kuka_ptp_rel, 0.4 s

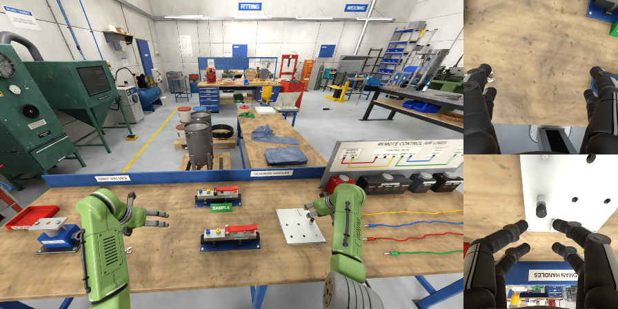R joints 31 -2 70 41 49 -107 -89, 587 -429 92, 42 3 -91, -8 100 0, 32, tips 19 -24 147, 18 24 147, -18 24 146, -18 -24 146. L joints 22 -17 72 75 138 142 -153, 516 312 158, 38 -9 -92, 11 -98 14, 126, tips 18 74 147, 18 -74 147, -18 -74 147, -18 74 147. Torso joints 725. Base. Camera 123 -5 733, 84 -5 -54, -6 -100 0

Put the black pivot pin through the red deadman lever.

R: PTP_REL {A1 -0.15, A2 -0.18, A3 0.03, A4 0.10, A5 -0.11, A6 0.11, A7 0.08}
R: GRIP(31.9)
